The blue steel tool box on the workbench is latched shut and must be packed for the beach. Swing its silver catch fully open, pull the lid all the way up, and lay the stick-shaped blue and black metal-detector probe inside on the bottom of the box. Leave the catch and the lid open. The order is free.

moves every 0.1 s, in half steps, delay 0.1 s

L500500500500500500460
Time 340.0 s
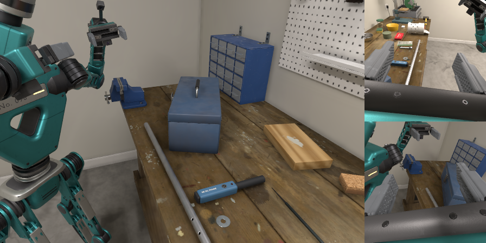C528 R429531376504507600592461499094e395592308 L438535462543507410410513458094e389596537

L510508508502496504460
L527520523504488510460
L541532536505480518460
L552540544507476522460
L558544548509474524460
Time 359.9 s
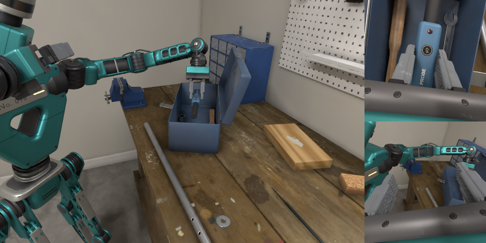C528 R429531376504507600592461499094e395592308 L514601480495588452401500511033e448573523

L498588500
L498590500
L500578500
L500558500
L500540500
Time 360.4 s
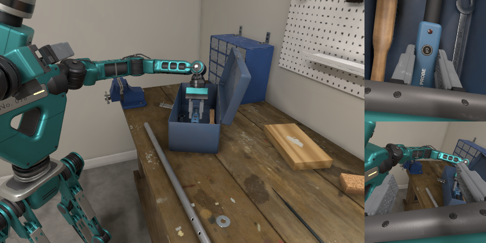C528 R430531376504507600592461499094e395592308 L514624480495588452401500511033e445577524

L500528502
L500516500
L498506500
hold
hold
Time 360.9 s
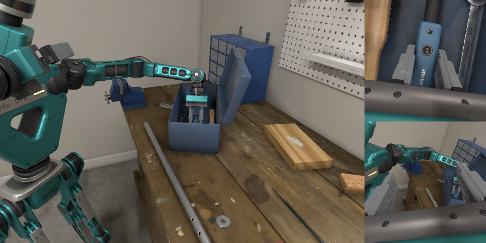C528 R430531376504507600592461499094e395592308 L514631480495588452401500511033e445578524

hold
L500500500500500500516
hold
hold
hold
hold
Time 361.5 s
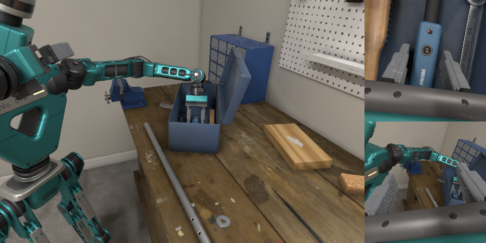C528 R430531376504507600592461499094e395592308 L514631480495588452401500511049e445578524

hold
L500484500
L502458500
L500430500
L500408500
L500396500
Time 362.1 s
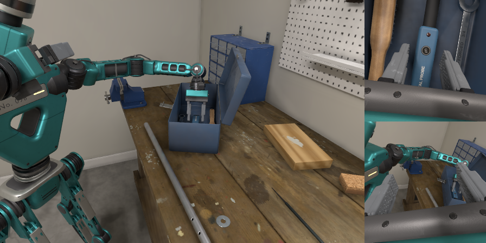C528 R430531376504507600592461499094e395592308 L514622480495588452401500510049e445577525

L500396500
L494396500
L484398501
L468408503
L446420506
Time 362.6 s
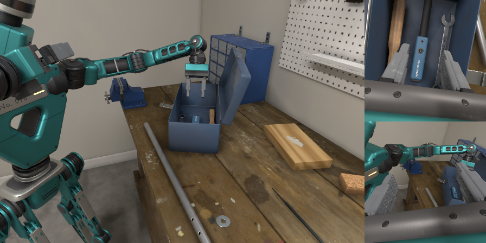C528 R430531376504507600592461499094e395592308 L512594481495588452401500510049e448572523

L438436506
L448456506
L468476503
L486492501
hold
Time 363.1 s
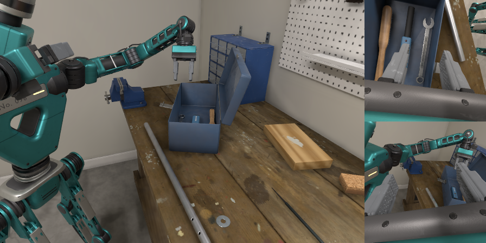C528 R429531376504507600592461499094e395592308 L499578482496588452401501510049e442568528

hold
hold
hold
hold
hold
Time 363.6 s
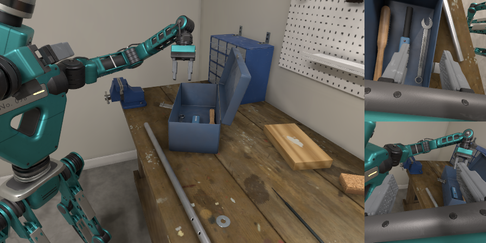C528 R430531376504507600592461499094e395592308 L499578482495588452401500511049e442568528

hold
hold
hold
hold
hold
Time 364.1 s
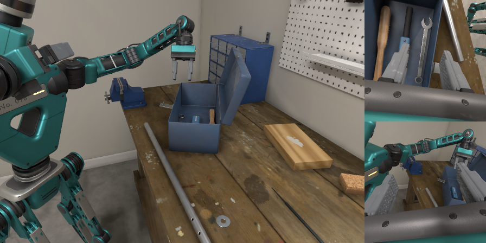C528 R429531376504507600592461499094e395592308 L499578482495588452401500511049e442568528

done
